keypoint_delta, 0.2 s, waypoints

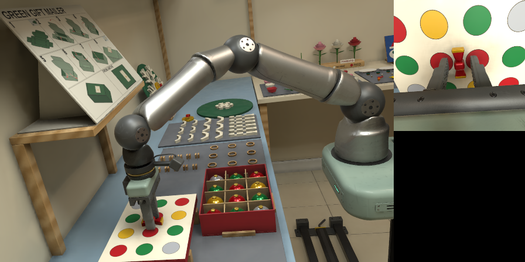R -175 464 690, 0 100 0, -10 0 -100, 34. Base. Camera 551, -5 35 94, 99 14 0

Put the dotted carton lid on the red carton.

R500501500
